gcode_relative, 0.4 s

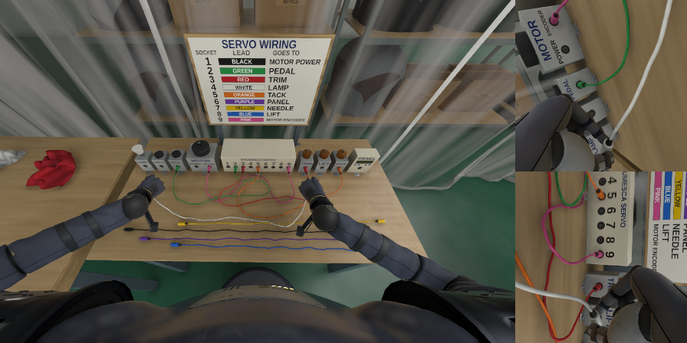R 463 -227 89, 45 -55 -70, 80 59 5, 3, tips 14 33 124, 16 57 126, 6 44 67, -10 41 60, -21 40 54. L 468 449 89, 33 78 -53, -79 54 31, 2, tips 14 -34 124, 16 -58 126, 7 -44 66, -10 -42 58, -22 -41 53. Base. Head 0 54. Camera 123 0 698, 58 0 -81, 0 -100 0

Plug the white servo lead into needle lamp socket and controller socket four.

T1 G91 G1 X22.6 Y78.8 Z0.0 A0.0 B0.0 C14.4 S0.0
T1 M100 (thumb) 0.3 4.9 -1.3
T1 M100 (index) 1.1 -5.4 -1.8
T1 M100 (middle) 0.1 0.1 -3.0
T1 M100 (ring) -0.2 1.0 -2.2
T1 M100 (little) -0.6 1.4 -2.9
T2 G91 G1 X22.4 Y24.6 Z-0.7 A5.3 B6.8 C-12.8 S0.0
T2 M100 (thumb) 0.4 -3.1 -0.9
T2 M100 (index) 0.6 1.3 -1.7
T2 M100 (little) 0.7 0.2 -0.9
